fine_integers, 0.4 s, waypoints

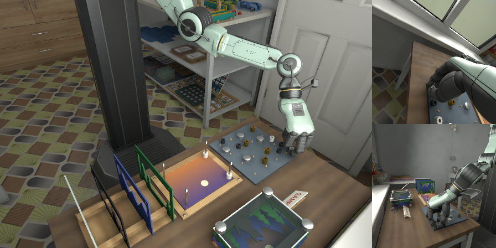R 769 241 749, 0 0 -100, 88 -48 0, 5, tips 20 44 149, 31 66 150, 8 69 150, -13 49 72. Base. Camera 1060 -389 1304, -65 45 -61, 57 82 1
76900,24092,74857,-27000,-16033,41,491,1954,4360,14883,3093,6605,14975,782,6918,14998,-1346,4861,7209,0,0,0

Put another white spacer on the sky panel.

76871,23909,76105,-26860,-16269,37,0,2035,5364,14586,2992,6195,14825,757,6361,14747,-1348,5019,6805,1,0,-6
